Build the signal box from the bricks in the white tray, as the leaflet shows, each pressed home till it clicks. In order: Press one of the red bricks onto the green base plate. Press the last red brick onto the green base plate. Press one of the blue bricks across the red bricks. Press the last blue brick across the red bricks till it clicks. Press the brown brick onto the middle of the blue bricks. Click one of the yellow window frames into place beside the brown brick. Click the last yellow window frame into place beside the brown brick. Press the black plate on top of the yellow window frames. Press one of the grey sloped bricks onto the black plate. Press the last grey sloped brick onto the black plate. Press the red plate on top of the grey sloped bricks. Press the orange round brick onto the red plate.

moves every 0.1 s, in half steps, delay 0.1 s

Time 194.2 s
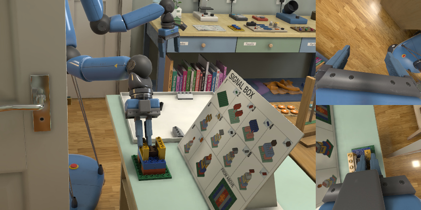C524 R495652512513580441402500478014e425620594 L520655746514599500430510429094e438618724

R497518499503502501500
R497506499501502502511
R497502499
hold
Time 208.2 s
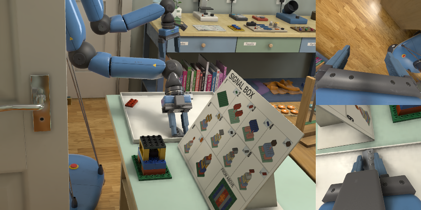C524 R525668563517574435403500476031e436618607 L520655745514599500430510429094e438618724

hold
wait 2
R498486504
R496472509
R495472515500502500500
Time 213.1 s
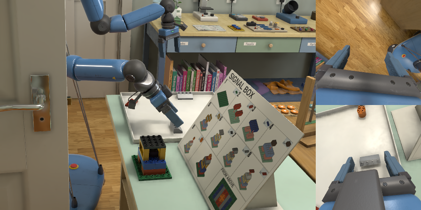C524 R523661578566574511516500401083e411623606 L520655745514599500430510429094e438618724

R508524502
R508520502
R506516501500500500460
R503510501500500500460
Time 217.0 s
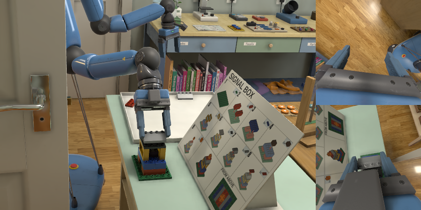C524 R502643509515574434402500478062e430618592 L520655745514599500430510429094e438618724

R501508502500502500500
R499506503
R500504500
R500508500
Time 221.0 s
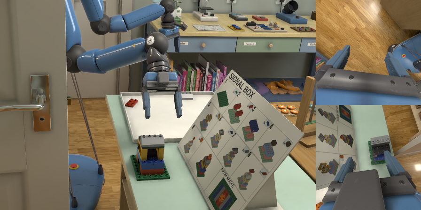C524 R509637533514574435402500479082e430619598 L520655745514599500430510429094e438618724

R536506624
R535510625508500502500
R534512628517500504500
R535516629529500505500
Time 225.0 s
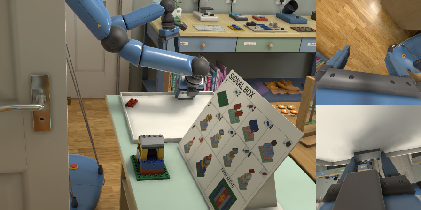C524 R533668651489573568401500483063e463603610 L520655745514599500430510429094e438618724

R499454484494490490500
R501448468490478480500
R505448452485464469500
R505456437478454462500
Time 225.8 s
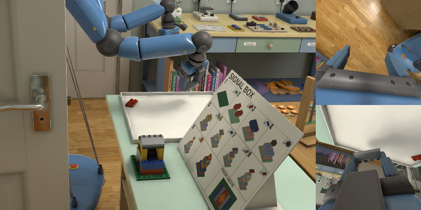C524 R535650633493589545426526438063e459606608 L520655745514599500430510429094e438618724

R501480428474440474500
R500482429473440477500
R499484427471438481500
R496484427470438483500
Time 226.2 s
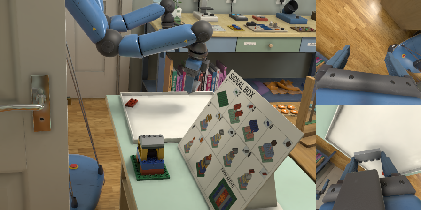C524 R536645616497597524467522408063e459606606 L520655745514599500430510429094e438618724

R495484425471436488500
R493486426470436491500
R493486426470436493500
R489486424468436499500
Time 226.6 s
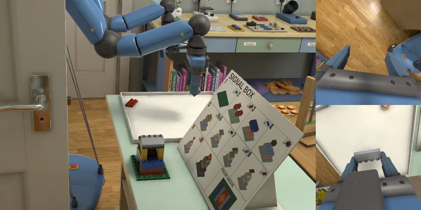C524 R535641600501600501516501401063e458607605 L520655745514599500430510429094e438618724

R486486423469438503500
R485486424467438504500
R481486422467438507500
R477488420465440513500
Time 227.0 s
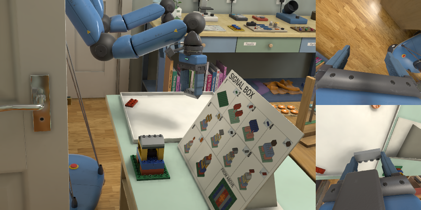C524 R532638583506598479560480423063e454609603 L520655745514599500430510429094e438618724

R474488419466440517500
R472488418465442520500
R467488414465444523500
R462488411464444525500
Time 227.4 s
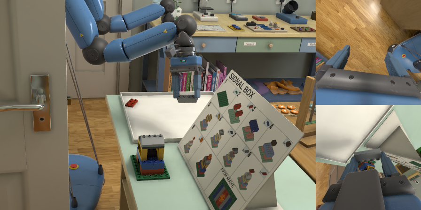C524 R527636564509590457590474464063e448613602 L520655745514599500430510429094e438618724

R453490404465448527500
R444492398466452529500
R436496396471462526500
R433498398479474518500
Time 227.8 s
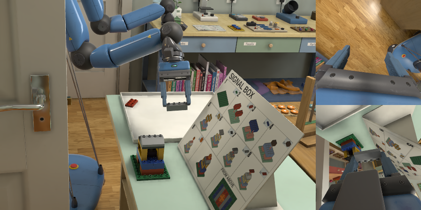C524 R517633543513578439599490508063e438617599 L520655745514599500430510429094e438618724

R435504409489488509500
R440512425
R458516449498500501500
R477518472
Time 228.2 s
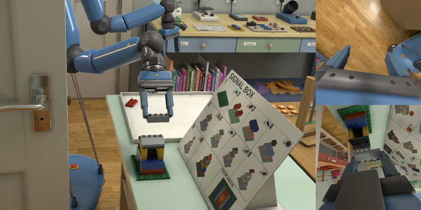C524 R502634522514573433598500520063e428620597 L520655745514599500430510429094e438618724

R491516489
R499512498
R500506500
hold
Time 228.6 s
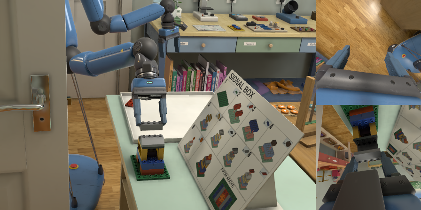C524 R499638518514573433598500520063e426620597 L520655745514599500430510429094e438618724

hold
R498506501
R498514501
R500518500499498498500
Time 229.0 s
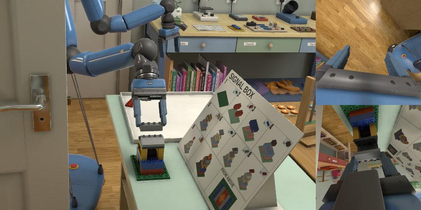C524 R499639518514573433598500520063e426620597 L520655745514599500430510429094e438618724

R500518500
R501516497
R501514494
R501510497
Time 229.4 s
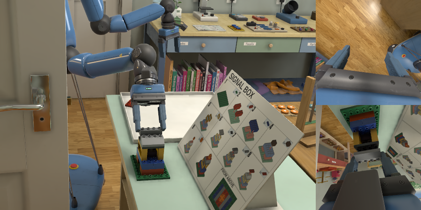C524 R499643518515572433598500521063e424621597 L520655745514599500430510429094e438618724

R500506500
R500506500
R500508500
R500510500503500501500
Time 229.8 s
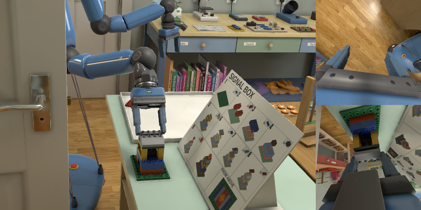C524 R499645518515572433598500521063e424621598 L520655745514599500430510429094e438618724

R498514501
R497522499
R499530498504500502500
R499534498508500505500
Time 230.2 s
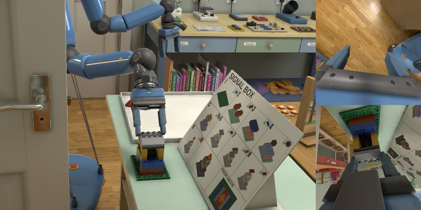C524 R499646517515572433598499521063e424621598 L520655745514599500430510429094e438618724

R499540498
R499542498
hold
hold
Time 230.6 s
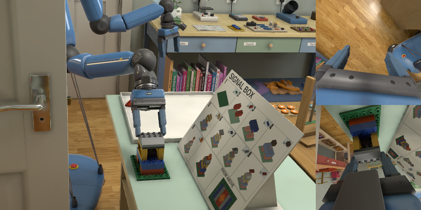C524 R499646517515572432598500521063e425620597 L520655746515599499430510429094e438618724

R497522499506500501500
R498506501503500501521
R498502501
hold
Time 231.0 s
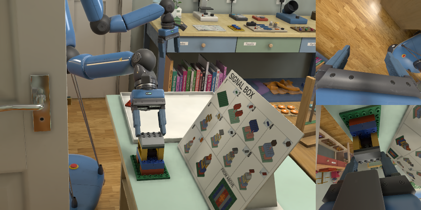C524 R499646518515572432598500521063e424621598 L520655745514599500430510429094e438618724

hold
hold
hold
hold
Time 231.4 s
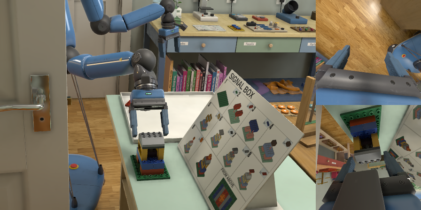C524 R499646518515573433598500521084e424621598 L520655745514599500430510429094e438618724

hold
hold
R500498500
hold
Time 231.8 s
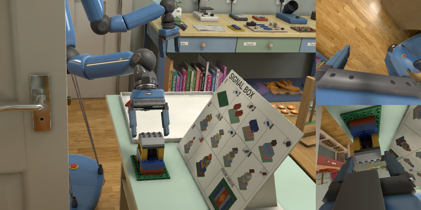C524 R499646518515573433598500521084e424621598 L520655745514599500430510429094e438618724

R500498500
R500484500
R498468501
R497464514500496500500
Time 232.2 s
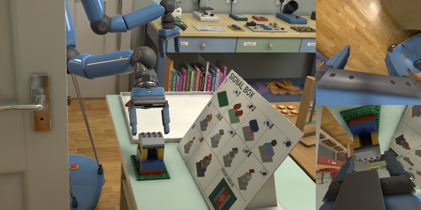C524 R499644518515573433598500521084e424620597 L520655745514599500430510429094e438618724

R493468530500492500500
R487476561500484500500
R482486590503474501489
R477494612503468501500
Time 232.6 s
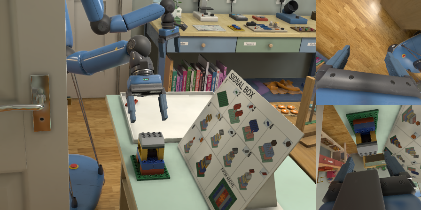C524 R497638528521573435595500531084e420622600 L520655745514599500430510429094e438618724

R474498623503466501500
R475504628504464502500
R474510630504464502500
R474516630504464502500
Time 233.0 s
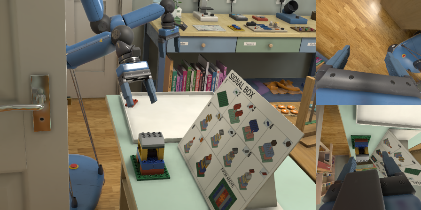C524 R491637555536575444584500554073e402623610 L520655745514599500430510429094e438618724

R476518629504464502500
R476520629504464502500
R477524631504462502500
R479532630502462503500
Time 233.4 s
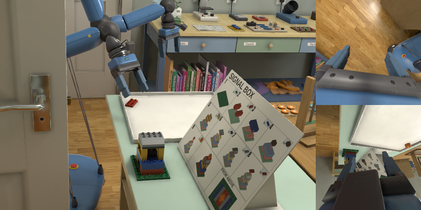C524 R486641584548576457566500575073e383620610 L520655745514599500430510429094e438618724

R479536627502464503500
R481544626504464502500
R485552621504466502500
R491560601504470502500
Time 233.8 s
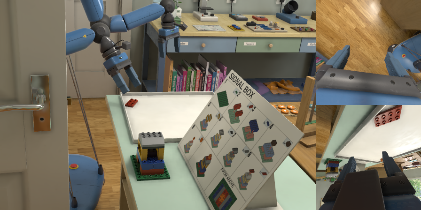C524 R481650612556578472543501590073e376617596 L520655745514599500430510429094e438618724

R499564577501476502500
R505556544501486502500
R507540519
R504522507503498501500
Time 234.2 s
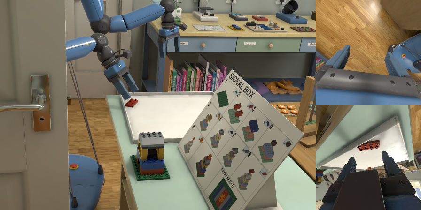C524 R481662626559579481530501595073e381618591 L520655745514599500430510429094e438618724

hold
hold
hold
R503508498
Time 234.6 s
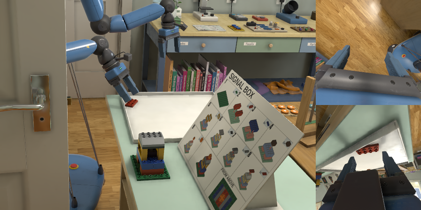C524 R481664626559579482530500596073e381618591 L520655745514599500430510429094e438618724

R508518497
R508522497
R506518498500500500460
R504510500500500500460
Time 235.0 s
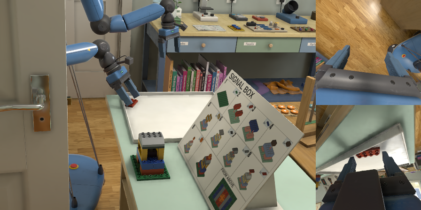C524 R483667626559579482530500596073e381618592 L520655745514599500430510429094e438618724

R503504501500500500460
hold
hold
R500500500500500500460
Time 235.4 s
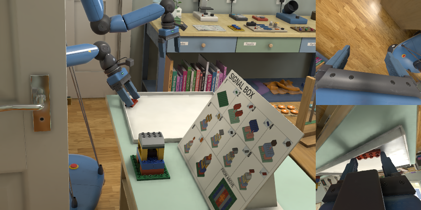C524 R483669626559579482530500596063e382618593 L520655745514599500430510429094e438618724

R500500500500500500490
R500500500500500500490
R500500500500500500490
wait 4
R504484500
R509466499
R510448494500502500500
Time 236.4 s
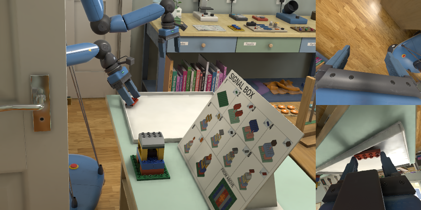C524 R484666626559579482529500596063e382618593 L520655745514599500430510429094e438618724

R508438479500506500500
R509430447500514500500
R512428414499522498500
R515438393499530498500
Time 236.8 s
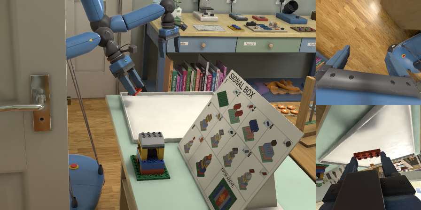C524 R486652617557579478537499593063e381619596 L520655745514599500430510429094e438618724

R518448379498534501500
R518458372498534501500
R519464369497536499500
R519470369497536499500
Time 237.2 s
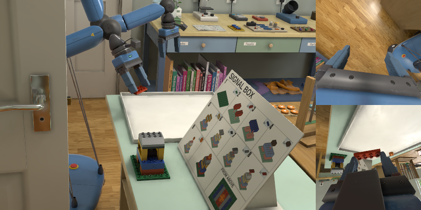C524 R490641590550579465558499581063e384620607 L520655745514599500430510429094e438618724

R517476368500536500500
R517480368500538500500
R517484368498538501500
R516488366498536501500
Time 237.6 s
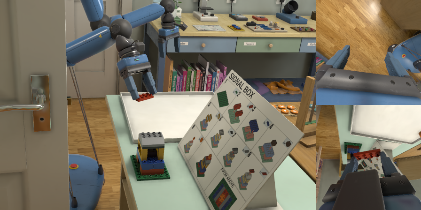C524 R494636561538579453578499562063e400623610 L520655745514599500430510429094e438618724

R516490366498536501500
R517494368498538501500
R515500372500536500500
R514506384499532498500
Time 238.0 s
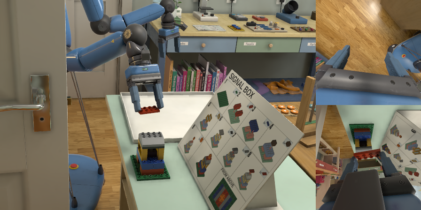C524 R498634532523579444592500538063e419622602 L520655745514599500430510429094e438618724

R512512404497526499500
R508516435498518501500
R503518465500512500500
R503516486
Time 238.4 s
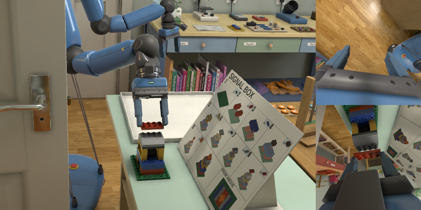C524 R500637514513579441598500522063e430618592 L520655745514599500430510429094e438618724

R502512496
hold
R500502500
hold
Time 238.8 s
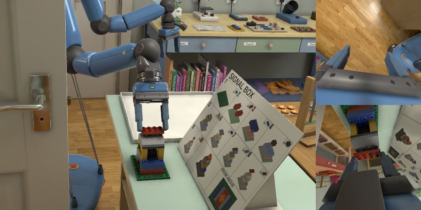C524 R501640513513579440598500521063e431618591 L520655745514599500430510429094e438618724

hold
R498502501
R498504501
R500506500
R500506500
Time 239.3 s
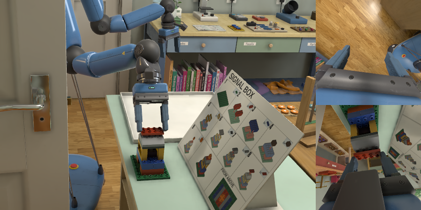C524 R500640513513579440598500521063e430618591 L520655745514599500430510429094e438618724

R500506500
R500508500
R500510500
R498512501
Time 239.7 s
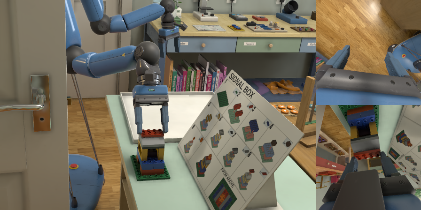C524 R501642513513579440598500521063e430618592 L520655745514599500430510429094e438618724

R499520498503500501500
R499530498
R499534498505500504500
R499540498507500503500
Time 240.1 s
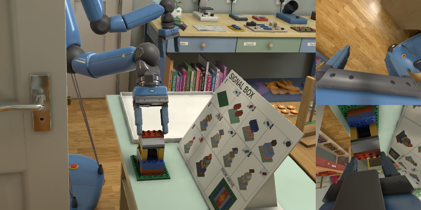C524 R501642513513579440598500521063e430618592 L520655745514599500430510429094e438618724

R499542498
hold
hold
R497522499505500504500
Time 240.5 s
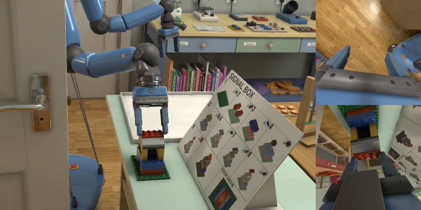C524 R501643513513579440598499521063e430618592 L520655746515599499430510429094e438618724

R498506501503500501520
R498502501
hold
hold
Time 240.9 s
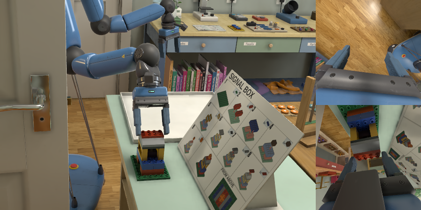C524 R501643513513579440598500521077e430619592 L520655745514599500430510429094e438618724

hold
hold
hold
hold
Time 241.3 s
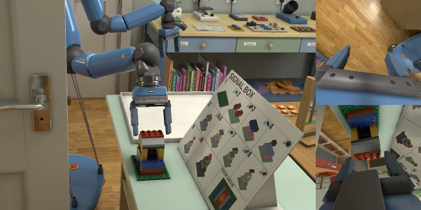C524 R500643513513579440598499521083e430618592 L520655745514599500430510429094e438618724

R500484500
R502468506498498501500
R507468529497494499500
R515474557497490499500
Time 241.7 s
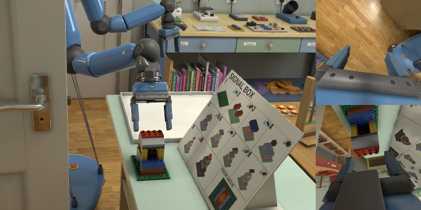C524 R501639514514579440598500522083e430618592 L520655745514599500430510429094e438618724

R528482589496484500500
R540490610494480499467
R547498617493478497500
R557504618495476496500
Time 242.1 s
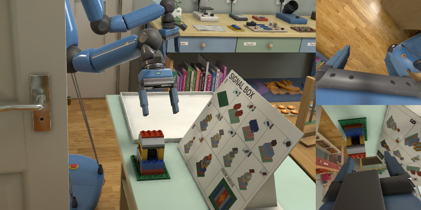C524 R508635535522576439594500534080e427620599 L520655745514599500430510429094e438618724

R566510614496474498500
R576516611494474499500
R586520604495474496500
R595522596495474496500
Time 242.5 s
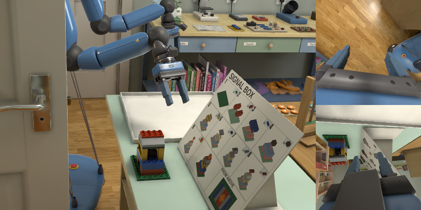C524 R523638561535573441586501552050e427621605 L520655745514599500430510429094e438618724

R603528586495474496500
R606534577497474495500
R610540565497476495500
R611546555497478495500
